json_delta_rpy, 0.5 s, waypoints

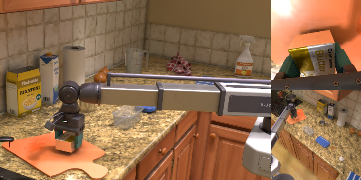R 717 372 42, 0 0 -100, 99 12 0, 62. Base. Camera 17 1394 649, 39 -87 -31, -90 -43 7

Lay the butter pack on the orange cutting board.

{"arm": {"position": {"x": -0.4, "y": 0.2, "z": -16.2}, "rotation": {"roll": -0.1, "pitch": 0.0, "yaw": 0.1}, "grip": 0.85}, "base": {"forward": 0.0, "left": -0.1, "turn_left": 0.0}}
